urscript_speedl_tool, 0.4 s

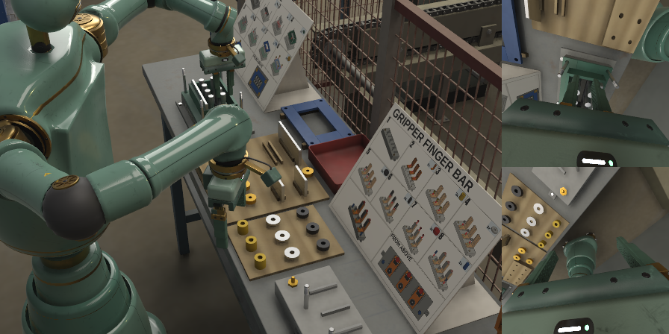R -56 822 907, -1 100 -1, -26 -1 -97, 110. L -94 906 1517, -1 100 0, -94 -1 -33, 24. Base. Camera 1041, -1 61 79, 100 2 0

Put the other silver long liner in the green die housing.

speedl(in_tool([0.000, 0.000, 0.000, 0.00, 0.00, 0.00]), a=5) # right
rq_move(0) # right
speedl(in_tool([0.174, -0.147, 0.006, 0.01, 0.00, 0.02]), a=5) # left
rq_move(200) # left
set_base([0.000, 0.000, 0.000])
